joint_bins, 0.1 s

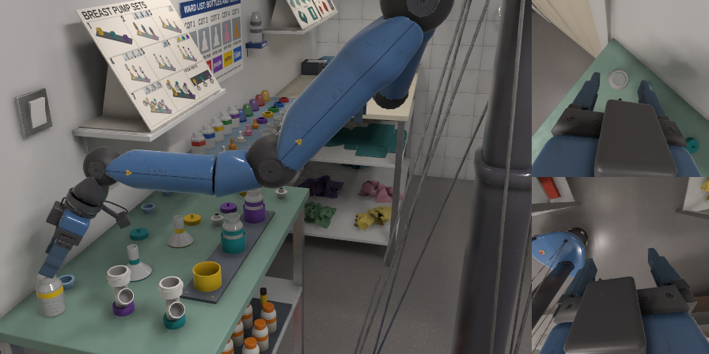R joints 68 28 81 0 -109 -68, 276 -691 956, 0 0 -100, 0 -100 0, 94. L joints 12 34 60 -11 -62 20, 729 392 939, 49 28 -83, 50 -87 0, 70. Torso joints 753. Base. Camera 44 1126 1485, 28 -88 -39, -95 -30 -2

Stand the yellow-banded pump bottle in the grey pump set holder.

128 128 128 128 128 128 255 128 129 121 128 133 129 190 128 128 128 128
